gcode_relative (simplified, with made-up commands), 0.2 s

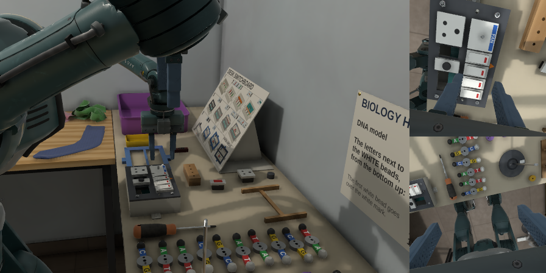R 349 -50 389, 0 0 -100, 0 -100 0, 110. L 383 266 130, 0 1 -100, 100 -4 0, 43. Base. Camera 244 -726 562, 23 91 -35, 97 -24 4

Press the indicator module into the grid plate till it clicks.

T2 G91 G1 X52.5 Y4.4 Z1.6 A-0.2 B-0.1 C-1.7 S55.1
